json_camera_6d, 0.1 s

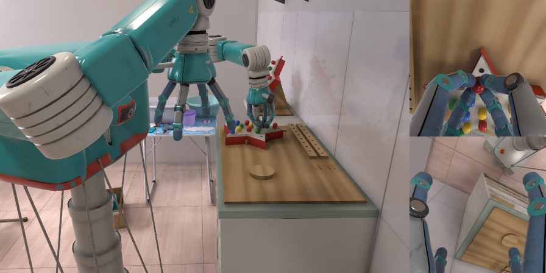R -21 -29 609, 2 93 36, 33 -34 88, 126, tips 0 -73 123, 72 0 123, 0 72 123, -72 0 123. L 188 -43 1072, 15 91 38, -50 41 -77, 12, tips 0 12 122, 12 0 122, 0 -12 122, -12 0 122. Base. Camera 436, -2 -93 -36
{"right": {"position": [-0.021, -0.029, 0.609], "rotation": [-0.944, -0.103, 0.313, 0.329, -0.342, 0.880], "gripper": 0.126, "thumb": [0.000, -0.073, 0.123], "index": [0.072, 0.000, 0.123], "middle": [0.000, 0.072, 0.123], "ring": [-0.072, 0.000, 0.123]}, "left": {"position": [0.188, -0.043, 1.072], "rotation": [0.852, 0.074, -0.518, -0.500, 0.406, -0.765], "gripper": 0.012, "thumb": [0.000, 0.012, 0.122], "index": [0.012, 0.000, 0.122], "middle": [0.000, -0.012, 0.122], "ring": [-0.012, 0.000, 0.122]}, "base": [0.000, 0.000, 0.000]}

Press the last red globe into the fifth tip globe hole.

{"right": {"position": [-0.021, -0.029, 0.609], "rotation": [-0.944, -0.103, 0.314, 0.330, -0.341, 0.880], "gripper": 0.126, "thumb": [0.000, -0.073, 0.123], "index": [0.072, 0.000, 0.123], "middle": [0.000, 0.072, 0.123], "ring": [-0.072, 0.000, 0.123]}, "left": {"position": [0.188, -0.037, 1.073], "rotation": [0.852, 0.075, -0.518, -0.501, 0.405, -0.765], "gripper": 0.000, "thumb": [0.000, 0.001, 0.116], "index": [-0.004, 0.000, 0.112], "middle": [0.000, 0.005, 0.112], "ring": [0.005, 0.000, 0.112]}, "base": [0.000, 0.000, 0.000]}
